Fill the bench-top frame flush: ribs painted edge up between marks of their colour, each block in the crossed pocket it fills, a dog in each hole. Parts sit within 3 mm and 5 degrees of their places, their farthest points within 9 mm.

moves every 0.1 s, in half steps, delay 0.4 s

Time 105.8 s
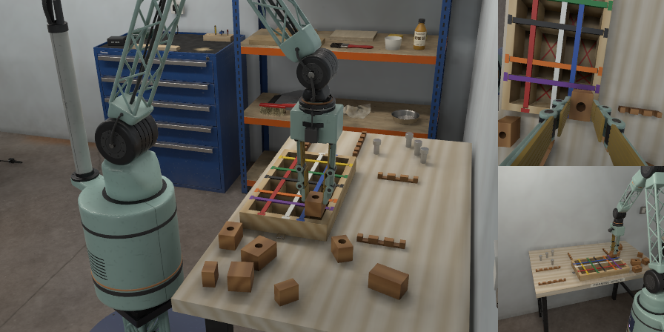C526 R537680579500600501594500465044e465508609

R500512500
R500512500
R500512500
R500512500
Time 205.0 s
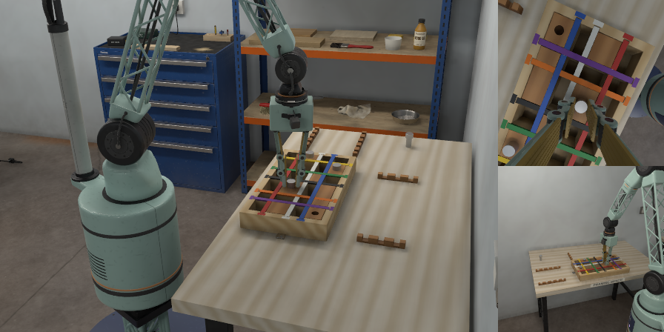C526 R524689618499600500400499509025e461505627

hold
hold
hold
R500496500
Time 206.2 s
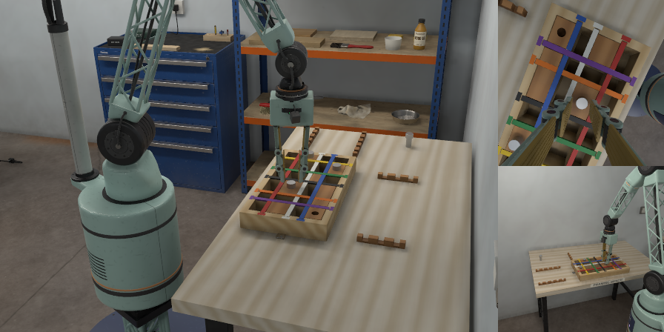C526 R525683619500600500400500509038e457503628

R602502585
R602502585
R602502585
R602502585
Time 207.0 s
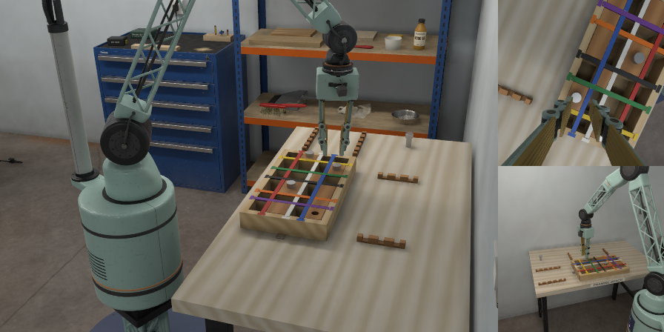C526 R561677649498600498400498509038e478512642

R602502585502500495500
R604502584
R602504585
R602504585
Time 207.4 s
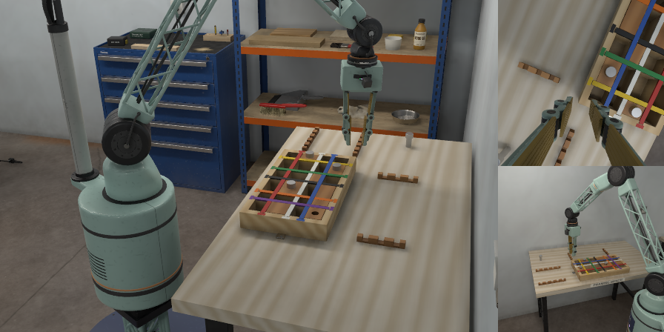C526 R582677666497600499400497509038e492521650

R603504587
R602504585
R601510581
R593514577
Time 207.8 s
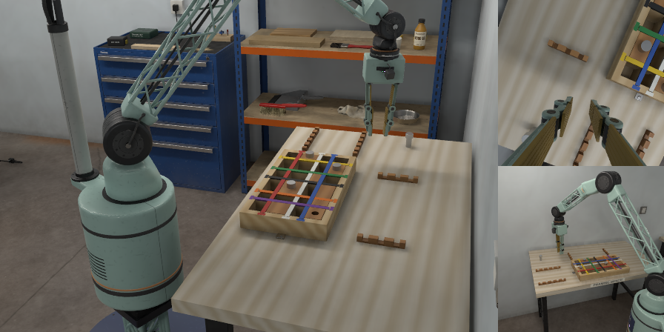C526 R603677683498600499400498509038e506532660

R575528563
R554540545
R531542523
R514532510
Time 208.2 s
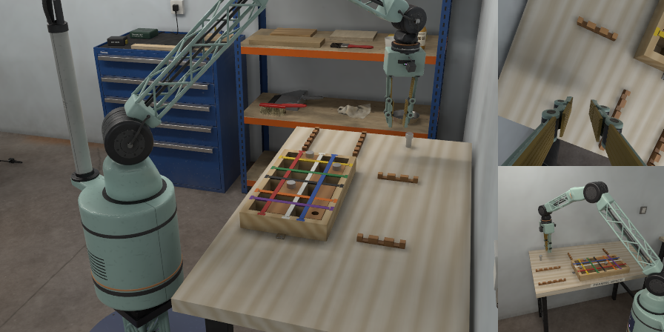C526 R623677700497600499400498509038e520548669

R503516501502500495500
hold
hold
R502500499
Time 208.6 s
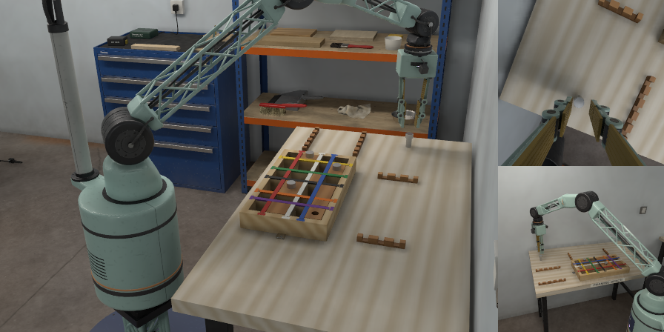C526 R635684709498600499400498509038e530562676

hold
hold
R500510500
R500520500
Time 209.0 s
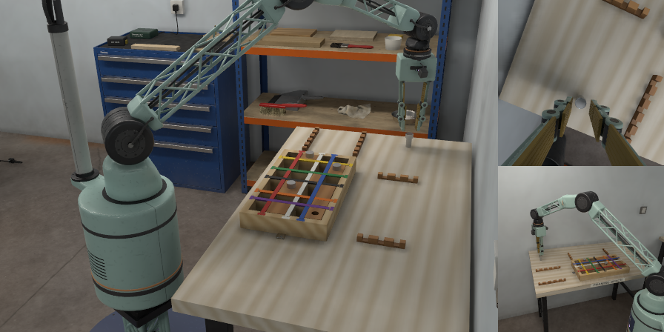C526 R635686710500600500400500509038e530562675

R500530500
R500528500
R501522502
R500516500
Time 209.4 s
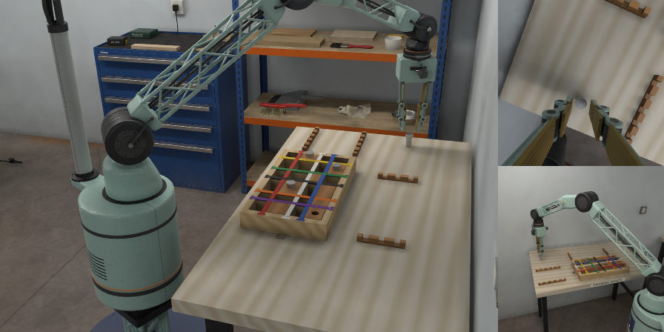C526 R635687710500600500400500509038e530562675

R500508500
hold
hold
R500500500500500500462
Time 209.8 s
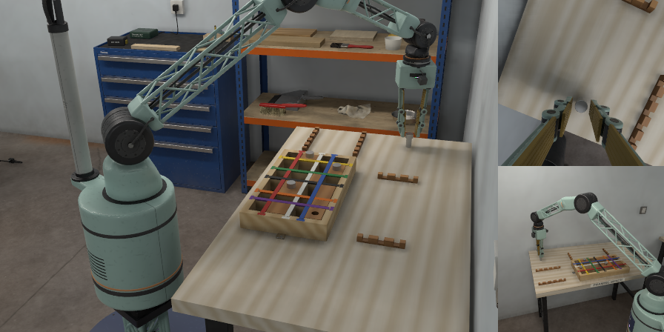C526 R635692710500600500400500509038e531564676

R500502500
hold
hold
hold
R500498500
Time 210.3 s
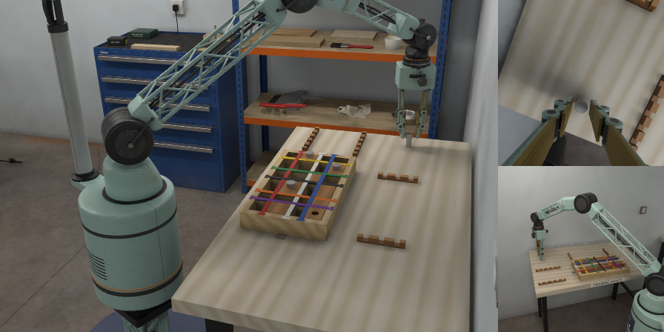C526 R635693710500600500400500509036e531564676

R500482500
R500462500
R499432498
R496414495
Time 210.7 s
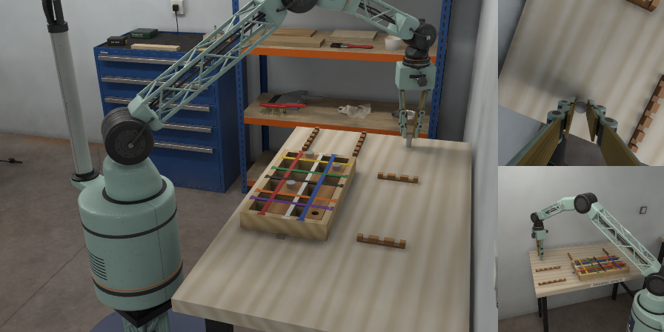C526 R635693710500600500400500509025e531564676

R481408475
R463422449
R442448421
R428472404
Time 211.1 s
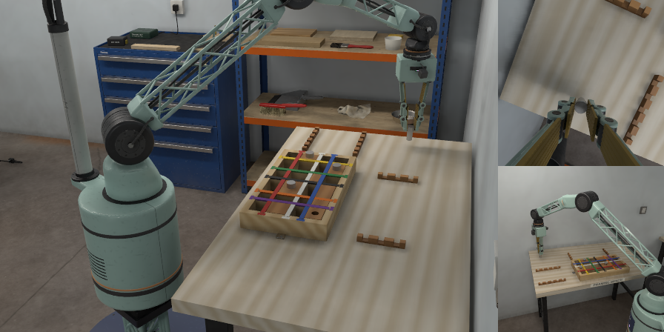C526 R635684709500600500400500509025e529561675

R423490396
R420496393
R420498393
R420500393
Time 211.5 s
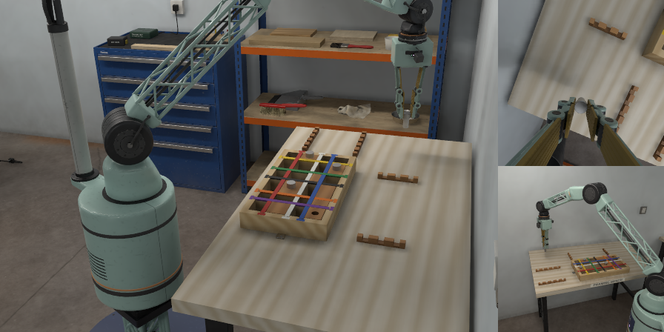C526 R626670698501600500400501509025e520548669

R422500392
R422500392
R422498392
R422498394
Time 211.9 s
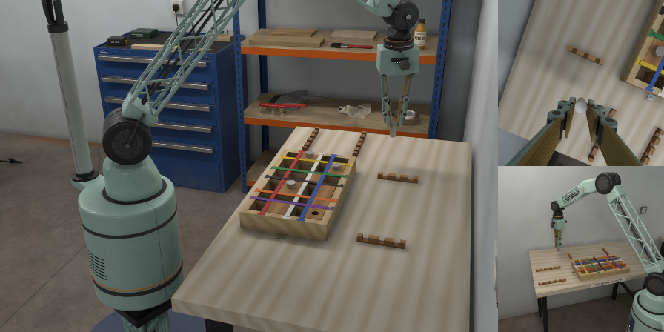C526 R610669676502600501400502509025e507532656

R422500392
R422500392
R422500392
R422498392
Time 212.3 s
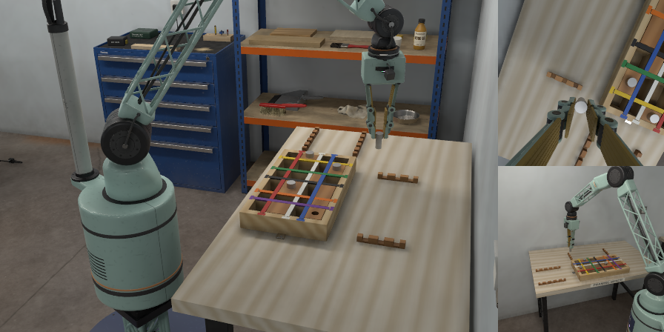C526 R594669654502600501400501509025e495522645

R422500392
R422500392
R423500391
R422500392
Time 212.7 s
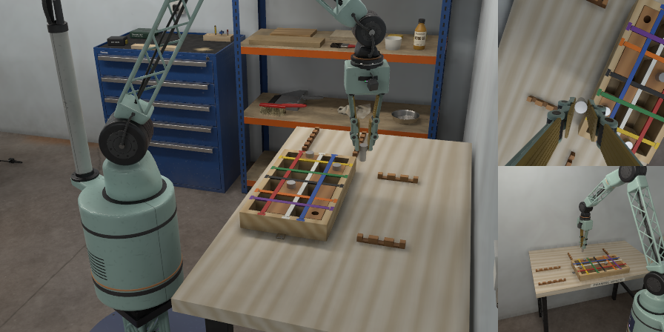C526 R577669632502600501400501509025e483514634

R422500392
R424502393
R425504395
R429512402
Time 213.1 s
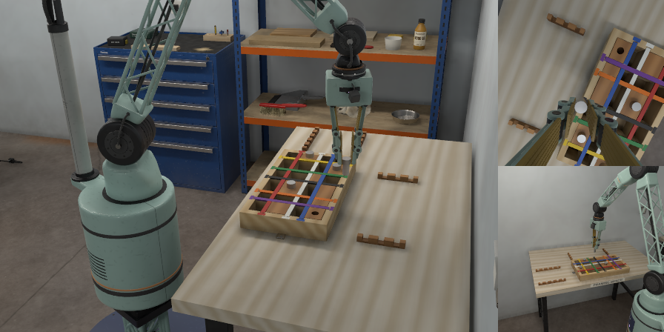C526 R561669611501600502400501509025e472509625

R442526421
R460538442
R480538469
R493530486
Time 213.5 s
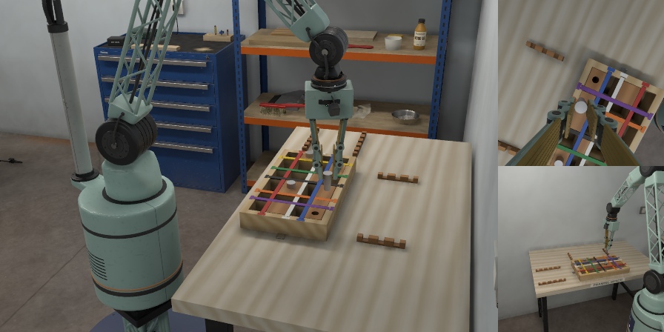C526 R545670589501600502400501509025e462506616

R499516496
hold
hold
hold
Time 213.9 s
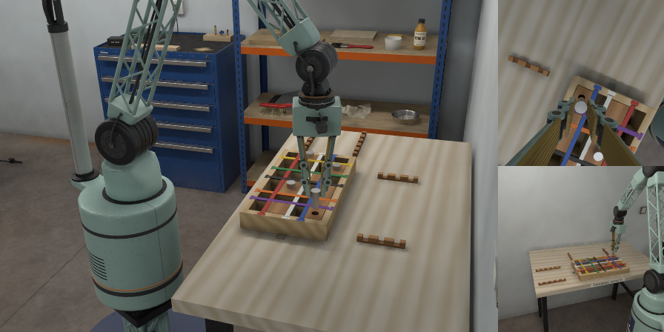C526 R537677579500600501400500509025e461506610

R502502499
R502504499
R502506499
R500508500502500499500
R500510500
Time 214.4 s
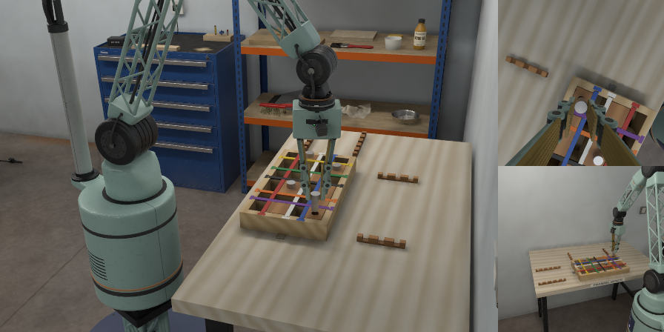C526 R537678579500600500400500509025e463507610

R500510500
R500510500
R500510500
R500512500
